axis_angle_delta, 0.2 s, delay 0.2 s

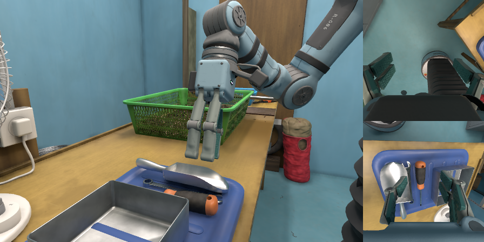R 399 -242 126, 24 24 -94, 67 66 35, 70. L 552 211 200, 0 0 -100, 0 -100 0, 120. Camera 571 84 269, -34 -91 -24, -93 36 -1

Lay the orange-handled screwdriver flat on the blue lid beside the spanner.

right position: -0.6 0.4 0.7; rotation: 0.55 0.78 0.30 0.7
left position: 0.0 0.0 0.0
